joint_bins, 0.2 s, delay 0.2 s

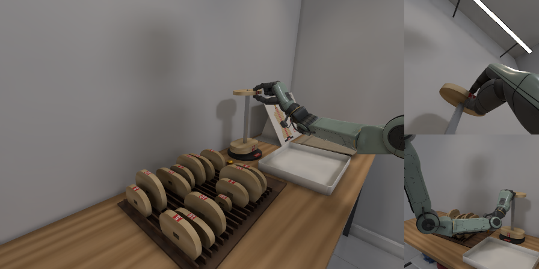R joints 44 4 82 145 -49 -135, 603 -307 324, 98 -20 -4, 3 -2 100, 2, tips 20 41 149, 21 70 150, 8 54 76, -13 52 67. Torso joints 741. Camera 285 552 416, 57 -76 -31, -81 -59 -2

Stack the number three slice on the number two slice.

128 128 128 128 128 128 0 128 128 128 128 128 128 128 128 128 128 128 128 128
